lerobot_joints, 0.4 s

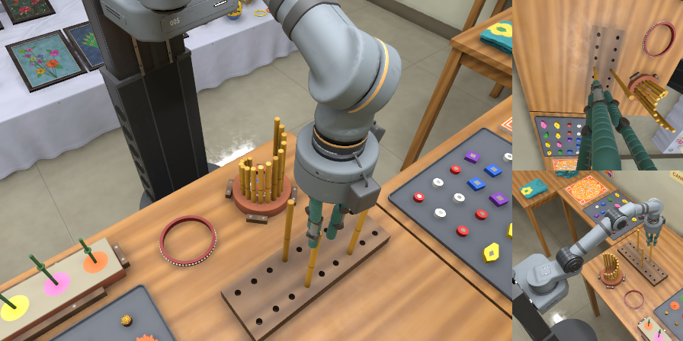R joints 22 -13 63 49 -23 80 14, 703 -137 230, 1 0 -100, -71 -70 0, 24. Torso joints 863. Base. Camera 879 -428 752, -49 44 -75, 67 74 -1
{"j1.pos": 22.0, "j2.pos": -13.1, "j3.pos": 62.9, "j4.pos": 48.9, "j5.pos": -22.8, "j6.pos": 80.0, "j7.pos": 13.7, "grip.pos": 19, "t1.pos": 863.1, "forward.pos": 0.0, "left.pos": 0.0, "turn_left.pos": 0.0}

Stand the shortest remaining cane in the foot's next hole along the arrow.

{"j1.pos": 21.9, "j2.pos": -12.9, "j3.pos": 62.9, "j4.pos": 48.6, "j5.pos": -23.0, "j6.pos": 80.4, "j7.pos": 13.5, "grip.pos": 6, "t1.pos": 863.1, "forward.pos": 0.0, "left.pos": 0.0, "turn_left.pos": 0.0}
